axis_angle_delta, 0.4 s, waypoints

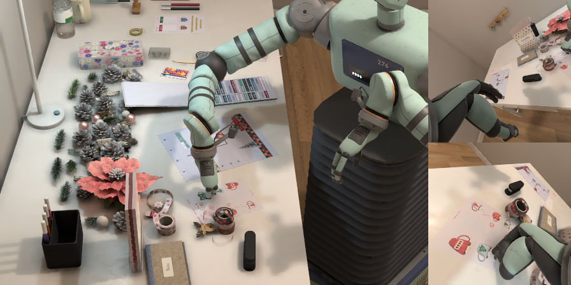R 552 -165 12, -24 -20 -95, 61 73 -31, 0, tips 18 37 67, 14 41 104, 5 37 63. L 462 167 241, 0 0 -100, -100 0 0, 57, tips 12 -4 104, 18 -74 105, 3 -74 105. Camera 1504 784 1300, -55 -54 -64, -70 71 0

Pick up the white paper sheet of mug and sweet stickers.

right position: -3.6 1.5 -0.2; rotation: -0.02 0.89 -0.46 0.2; thumb: 0.0 0.0 0.0; index: -0.1 0.4 0.1; middle: 0.0 0.0 0.0
left position: 0.0 0.0 0.0; rotation: 0.51 -0.78 0.36 0.1; gripper: 5.7; thumb: 0.0 0.0 0.0; index: 0.0 0.1 0.0; middle: 0.0 0.0 0.0
